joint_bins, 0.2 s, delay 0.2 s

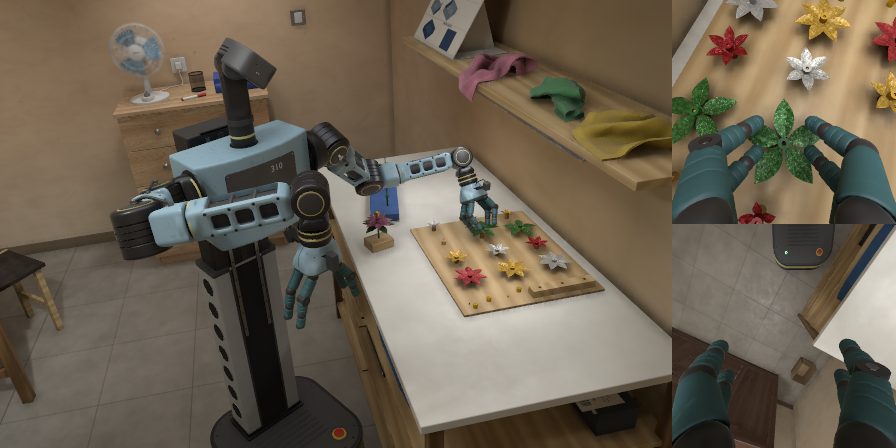R joints 111 33 -95 86 -73 98 143, 504 -139 327, 0 0 -100, 0 100 0, 112, tips 19 -66 131, 19 66 131, -19 66 131, -19 -66 131. L joints -23 39 63 73 69 -85 21, 267 675 58, 52 -11 -85, -20 -98 0, 42, tips 19 29 131, 19 -29 131, -19 -31 131, -19 31 131. Torso joints 727. Base. Camera 1199 -626 956, -69 53 -48, 64 76 -8

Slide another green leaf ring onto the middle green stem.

128 128 128 128 128 128 128 255 128 128 128 128 128 128 128 128 128 128 128 128 122 122 136 137 128 126 133 96 128 128 128 128 128 128 128 128 128 128 128 128 128 128 128 128
